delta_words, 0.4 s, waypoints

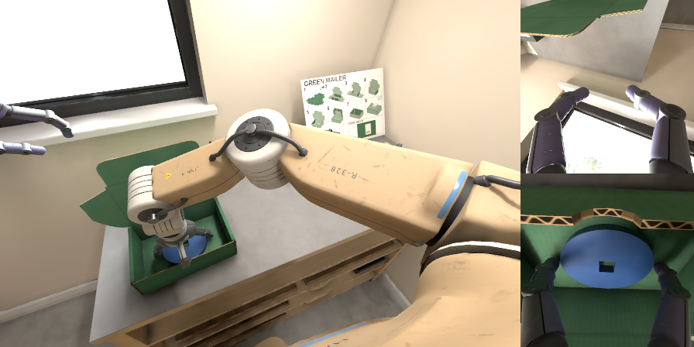R -211 565 308, -12 96 26, -90 0 -43, 126, tips 0 -73 146, 0 73 147. L -413 248 355, 16 82 55, -86 39 -32, 49, tips 0 33 146, 0 -33 147. Base. Head -32 43. Camera 584, 0 69 73, 100 0 0

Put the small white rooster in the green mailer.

R right 9 up 115 near 12 tipnear 12 ccw 9 tipleft 4t500500500i500500500 L right 1 close 1t500500500i500500500 B500500500
